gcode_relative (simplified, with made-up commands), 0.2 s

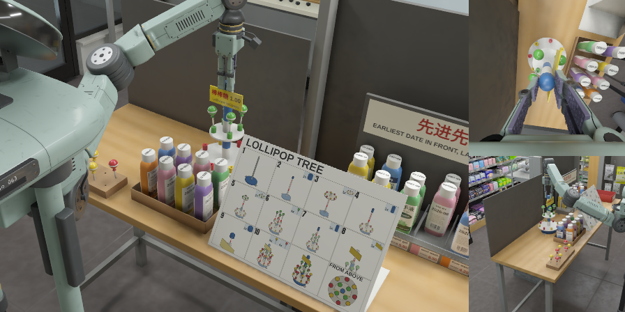R 795 -98 306, 0 0 -100, -99 -13 0, 28. Base. Camera -383 -745 946, 74 39 -55, 49 -87 4

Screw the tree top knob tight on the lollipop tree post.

G91 G1 X0.3 Y0.0 Z-0.1 A0.1 B0.0 C-22.4 S16.7
